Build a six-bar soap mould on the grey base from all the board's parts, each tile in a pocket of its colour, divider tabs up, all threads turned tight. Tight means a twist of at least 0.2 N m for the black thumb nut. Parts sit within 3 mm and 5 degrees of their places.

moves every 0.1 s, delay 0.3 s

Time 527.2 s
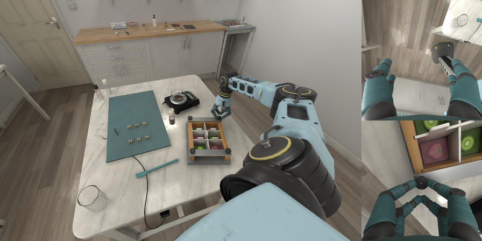C545 R553638399500600500403500526019t518483630i519517631m481503630r481494630e576562328 L378542223500600500585500553112t519566631i519434631m481434631r481566631e399522158 E457546

R500499498500503499500
hold
hold
R500498499
hold
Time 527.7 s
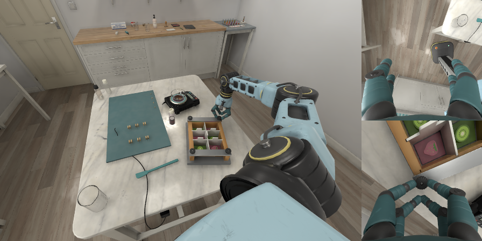C545 R554638399500600500408500540019t518483630i519517631m481503630r481494630e577562328 L378542223500600500585500553112t519566631i519434631m481434631r481566631e399522158 E457546

hold
Rt500511496i501480492m500482490r500518491
Rt500501500i500501500m500499500r500499500
Rt500498500i500502500m500502500r500498500
Rt500496500i500504500m500504500r500496500
Rt501491500i500508500m500514500r500487500
Rt501490500i500509500m500518500r500485500
Rt501495501i500504500m500516500
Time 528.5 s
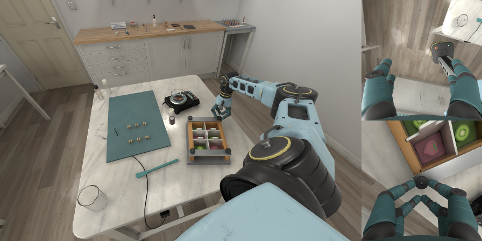C545 R554637399500600500409500541024t517480630i519520631m481505631r481491631e577562328 L378542223500600500585500553112t519566631i519434631m481434631r481566631e399523158 E457546

Rt500502501i500499500r500493500
Ri500498500
Rt500503500
hold
Rr500499500
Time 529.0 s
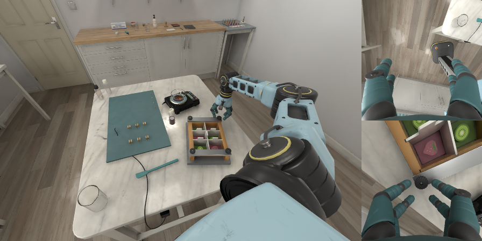C545 R554637399500600500409500541037t518473631i519526631m481524631r481476631e577562328 L378542223500600500585500553112t519566631i519434631m481434631r481566631e399523158 E457546

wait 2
R500490498
R500479498
R500464498
R500453495
R499448487
R498449477
R497455465
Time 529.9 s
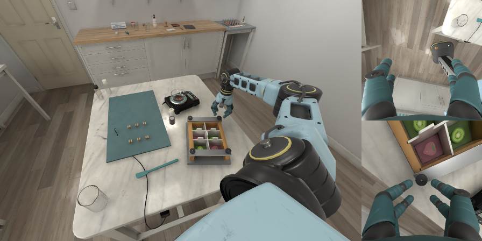C545 R554632398500600500409500541034t518475631i519525631m481525631r481475631e578560328 L378542223500600500585500553112t519566631i519434631m481434631r481566631e399522158 E457546

R495463455
R494471448
R493477444499500501500
R493480443
R493481442e515468465
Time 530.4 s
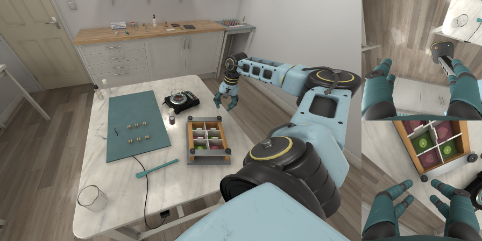C545 R553613389501600501409500541034t518475631i519525631m481525631r481475631e587546321 L378542223500600500585500553112t519566631i519434631m481434631r481566631e399522158 E457546

R494482444
R494484448
R496487458
R497490469
R498494482
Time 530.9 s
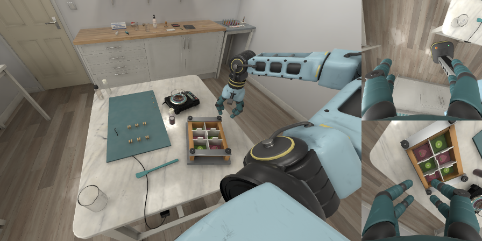C545 R550604367500600501409500541034t518475631i519525631m481525631r481475631e594530307 L378542223500600500585500553112t519566631i519434631m481434631r481566631e399522158 E457546

R499497491
hold
hold
hold
hold
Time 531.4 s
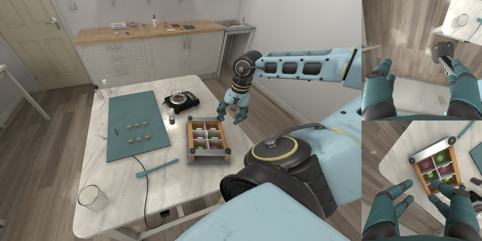C545 R548600355500600500409500541034t518475631i519525631m481525631r481475631e596524299 L378542223500600500585500553112t519566631i519434631m481434631r481566631e399522158 E457546

hold
hold
hold
hold
hold
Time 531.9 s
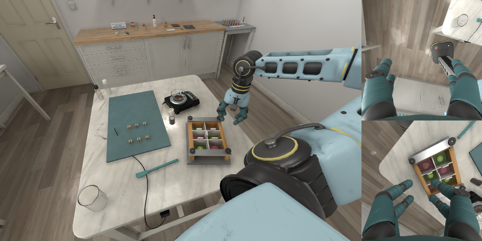C545 R548600355500600500409500541034t518475631i519525631m481525631r481475631e596524299 L378542223500600500585500553112t519566631i519434631m481434631r481566631e399522158 E457546

hold
hold
hold
hold
hold
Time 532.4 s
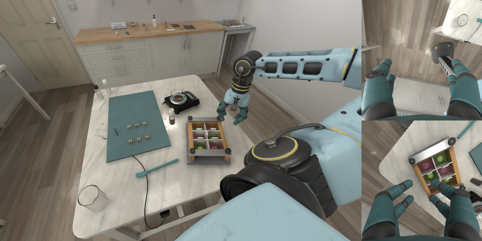C545 R548600355500600500409500541034t518475631i519525631m481525631r481475631e596524299 L378542223500600500585500553112t519566631i519434631m481434631r481566631e399522158 E457546

done
